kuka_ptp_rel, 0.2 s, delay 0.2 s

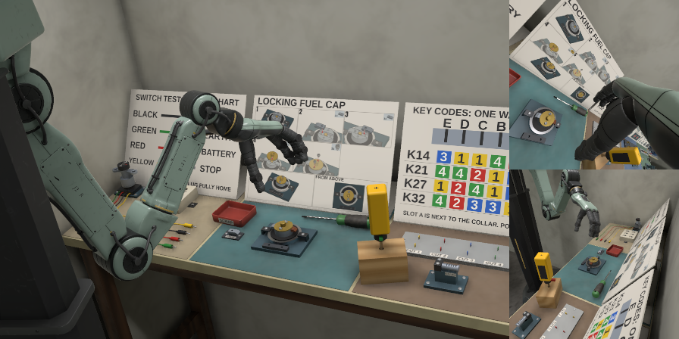R joints 40 11 127 -11 -93 -17, 453 -365 219, -11 -32 -94, 83 -56 9, 105, tips 20 -6 149, 27 118 150, 5 118 150, -16 119 145. Torso joints 705. Camera -899 -640 949, 86 21 -46, 15 -98 -16

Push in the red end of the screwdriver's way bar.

PTP_REL {A1 4.38, A2 -0.88, A3 -0.21, A4 4.24, A5 2.91, A6 -10.55}
GRIP(104.9)
